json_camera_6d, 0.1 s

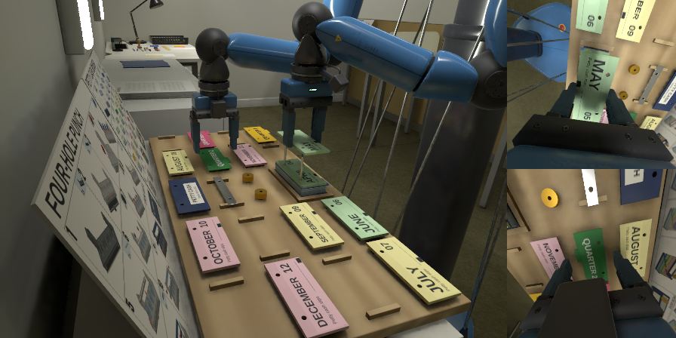R -91 -57 858, -2 91 41, -94 12 -32, 79. L 102 -63 755, -3 91 41, -94 11 -33, 55. Base. Camera 372, 3 -91 -41
{"right": {"position": [-0.091, -0.057, 0.858], "rotation": [0.336, 0.391, -0.857, -0.941, 0.117, -0.316], "gripper": 0.079}, "left": {"position": [0.102, -0.063, 0.755], "rotation": [0.344, 0.394, -0.852, -0.938, 0.114, -0.326], "gripper": 0.055}, "base": [0.000, 0.000, 0.000]}

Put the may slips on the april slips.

{"right": {"position": [-0.091, -0.057, 0.858], "rotation": [0.336, 0.391, -0.857, -0.941, 0.117, -0.316], "gripper": 0.079}, "left": {"position": [0.103, -0.056, 0.759], "rotation": [0.344, 0.395, -0.852, -0.938, 0.113, -0.326], "gripper": 0.049}, "base": [0.000, 0.000, 0.000]}
